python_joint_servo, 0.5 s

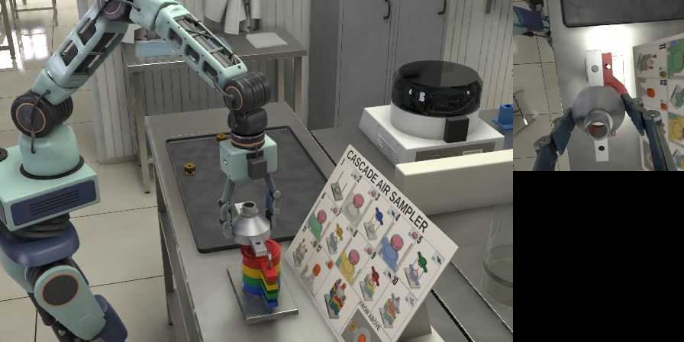R joints 50 38 -28 81 19 66 20, 243 -521 178, 0 0 -100, 98 -18 0, 80. Torso joints 413. Base. Camera -413 -1474 910, 51 72 -47, 81 -58 -1
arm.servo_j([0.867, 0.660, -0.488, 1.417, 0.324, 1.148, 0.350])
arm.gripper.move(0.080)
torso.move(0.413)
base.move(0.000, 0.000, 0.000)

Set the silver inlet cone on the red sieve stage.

arm.servo_j([0.860, 0.682, -0.474, 1.401, 0.346, 1.112, 0.364])
arm.gripper.move(0.068)
